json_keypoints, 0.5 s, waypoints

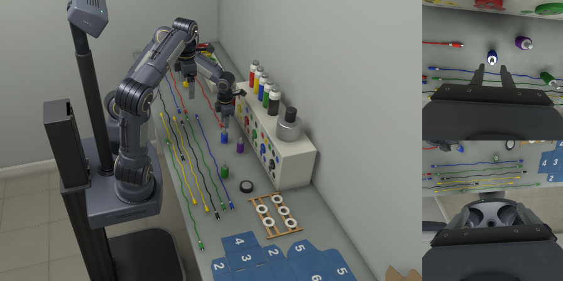R 306 -41 471, 0 0 -100, 0 -100 0, 110. L 518 143 120, 0 0 -100, -1 -100 0, 35. Base. Camera 19 -1293 1301, 22 73 -65, 96 -29 0
{"right": {"points": [306.7, -40.7, 590.6, 306.4, 24.3, 470.5, 306.4, -105.7, 470.6]}, "left": {"points": [517.9, 143.3, 239.6, 517.6, 115.2, 119.6, 518.3, 170.7, 119.5]}, "base": [0.0, 0.0, 0.000]}

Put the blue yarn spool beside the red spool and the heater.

{"right": {"points": [306.6, -40.6, 590.6, 306.4, 24.4, 470.5, 306.5, -105.6, 470.6]}, "left": {"points": [519.4, 144.1, 194.4, 519.2, 116.1, 74.4, 519.8, 171.5, 74.3]}, "base": [-0.2, 0.2, 0.000]}
